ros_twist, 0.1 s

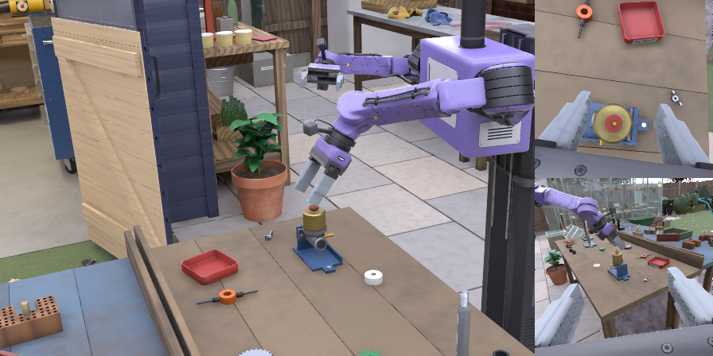R 396 -252 1060, 33 94 -7, 94 -32 11, 94. L 548 271 945, 57 6 -82, 15 -99 3, 72. Camera 822 1690 1543, -12 -93 -36, -99 15 -6

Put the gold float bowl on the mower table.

right_twist: {linear: {x: 0.000, y: 0.000, z: 0.000}, angular: {x: 0.00, y: 0.00, z: 0.00}}
right_gripper: {position: 0.094}
left_twist: {linear: {x: -0.003, y: 0.004, z: -0.127}, angular: {x: 0.01, y: -0.01, z: -0.09}}
left_gripper: {position: 0.072}
